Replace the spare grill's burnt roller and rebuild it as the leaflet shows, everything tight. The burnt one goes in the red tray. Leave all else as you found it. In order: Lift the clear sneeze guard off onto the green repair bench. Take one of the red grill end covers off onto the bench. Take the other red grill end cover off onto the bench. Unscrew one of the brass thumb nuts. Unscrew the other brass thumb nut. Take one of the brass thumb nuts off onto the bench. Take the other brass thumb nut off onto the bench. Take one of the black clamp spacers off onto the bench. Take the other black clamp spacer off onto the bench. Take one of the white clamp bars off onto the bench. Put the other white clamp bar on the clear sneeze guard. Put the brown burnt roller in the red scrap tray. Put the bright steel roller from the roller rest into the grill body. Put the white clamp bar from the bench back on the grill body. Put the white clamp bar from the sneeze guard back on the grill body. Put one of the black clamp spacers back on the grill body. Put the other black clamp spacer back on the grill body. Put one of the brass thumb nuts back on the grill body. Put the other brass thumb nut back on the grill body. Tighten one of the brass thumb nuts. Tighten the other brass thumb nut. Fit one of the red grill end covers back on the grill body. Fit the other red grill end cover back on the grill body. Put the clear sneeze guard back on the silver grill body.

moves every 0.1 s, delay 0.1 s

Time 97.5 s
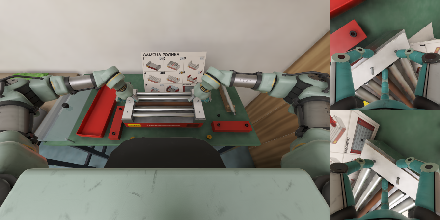C558 R553635359500594534499534406056t500464638i532518637m469518637e614565307 L451634360501594534502466594057t500536638i532482638m468482638e389567306 E500557

R500502498t500506495i499500500m504498495 L500502498t500495495
Rm500501500 Li498501498m500499500
R500499498t500503497 L500500497i500499502
R500500497 Li500499502
R500501496t500501500 L500500496t500499500
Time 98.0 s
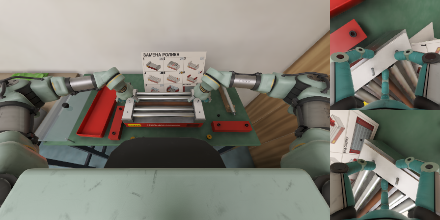C558 R553635359500594534499534406051t500469633i531517636m469517636e614565307 L451635360501594534502466594051t500531633i531483636m469484636e390568306 E500557

Rt500502500 L500501496t500498500
R500502496 Lt500498500
L500502496t500498500
R500502496
R500502496 L500502495
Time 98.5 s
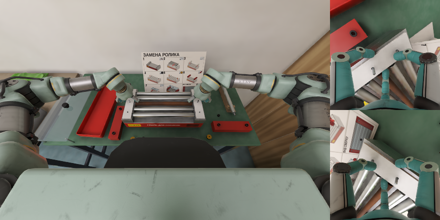C558 R553635358500594535499535406049t500471633i531515636m469515636e614565306 L451635359501594534502466594050t500529633i531484636m469484636e389568305 E500557

R500502495
Rt500497501i497502499m503501499 Lt500504502i499498500m501498500
Rt500502499i490498496m510497496 L500502496t500501500i493502498m507501498
Rt500509497i482493492m518492492 L500502496t500494497i485506494m515506494
Rt500514494i477490488m523490488 Lt500487494i478510489m522510489
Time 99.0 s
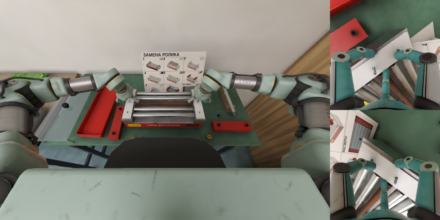C558 R553635357500594535499535406047t500471632i530513635m470513634e614565306 L451635359501594534502466594048t500530633i530486635m470486635e389568305 E500557

Rt500510496 Lt500488494i478509488m523509488
Rt500504498i478494489m522494490 Lt500493497i478507489m522506489
Rt500500501 Lt500498500
L500499500t500501502m522504490
Lt500501501
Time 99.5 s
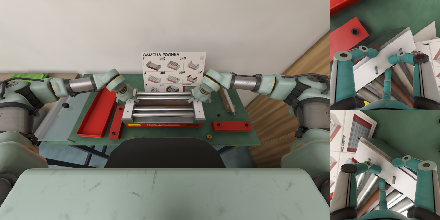C558 R553636357500594534499534406036t500482628i530508634m471508634e615566306 L451636358501594534502466594036t500517628i529491634m470492634e389568305 E500557

L500499500501500501500
R501499500499500500500 L500499500500500501500
R501500500492500499500 L500499500492500501500
R501499500484500499500 L500499500484500501500
R499496500482500500500 L500497500482500500500
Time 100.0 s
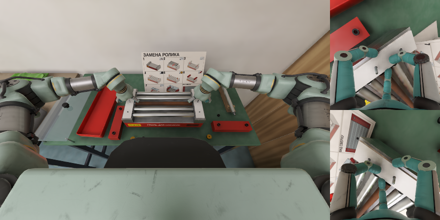C558 R553636357500596530499530404036t500482629i530508634m471508634e614566307 L450636358500596530502470596037t500518629i529491634m470492634e390568306 E500557

R499493499485500500500 L501493499485500500500
R499492498 L501492499
L501493498
L500496498499500500500
Ri478497490
